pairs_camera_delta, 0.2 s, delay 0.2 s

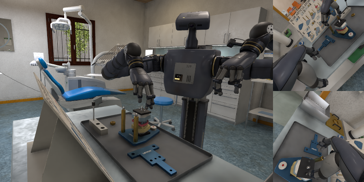R 30 45 651, -3 98 20, 37 20 -91, 69, tips 15 5 124, 24 89 126, 6 89 125, -10 40 66, -22 39 59. L 316 -2 578, -3 98 20, 93 -4 36, 68, tips 15 -5 125, 24 -88 125, 6 -88 126, -10 -40 66, -22 -39 59. Camera 330, 3 -98 -20

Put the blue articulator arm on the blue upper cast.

R: position x=+11 y=+6 z=-52 rotation rx=-0.6 ry=+25.5 rz=+5.6 grip=+1 thumb thumb_x=+0 thumb_y=+0 thumb_z=+0 index index_x=+0 index_y=+0 index_z=+0 middle middle_x=+0 middle_y=+0 middle_z=+0 ring ring_x=+0 ring_y=+0 ring_z=+0 little little_x=+0 little_y=+0 little_z=+0 | L: position x=+0 y=+0 z=+0 grip=+1 thumb thumb_x=+0 thumb_y=+0 thumb_z=+0 index index_x=+0 index_y=+0 index_z=+0 middle middle_x=+0 middle_y=-1 middle_z=+0 ring ring_x=+0 ring_y=+0 ring_z=+0 little little_x=+0 little_y=+0 little_z=-1
